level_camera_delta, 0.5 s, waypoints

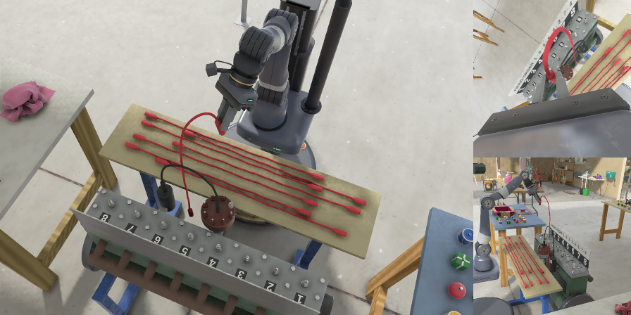R 0 925 634, -35 84 -43, -52 21 83, 16. Base. Camera 1419, 4 87 50, 100 -4 0

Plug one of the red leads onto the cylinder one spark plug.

R500500500500500500484 B500500500
